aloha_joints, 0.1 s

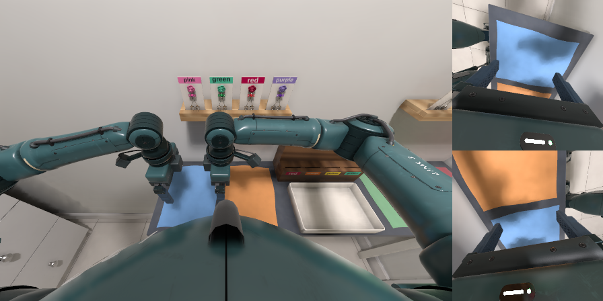R joints 76 14 -86 108 77 -94 3, 352 14 128, 0 0 -100, -100 2 0, 110. L joints 68 49 -77 127 76 -94 -15, 351 163 130, 1 -1 -100, 100 0 1, 110. Torso joints 377. Base. Head 0 48. Camera 108 0 544, 67 0 -74, 0 -100 0
[1.191, 0.854, -1.349, 2.210, 1.320, -1.649, -0.254, 1.00, 1.321, 0.252, -1.506, 1.885, 1.339, -1.643, 0.061, 1.00, 0.377, 0.000, 0.000, 0.000, 0.000, 0.836]

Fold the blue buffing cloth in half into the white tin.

[1.177, 0.869, -1.356, 2.195, 1.304, -1.631, -0.281, 0.85, 1.310, 0.232, -1.517, 1.851, 1.323, -1.630, 0.049, 0.84, 0.377, 0.000, 0.000, 0.000, -0.001, 0.833]
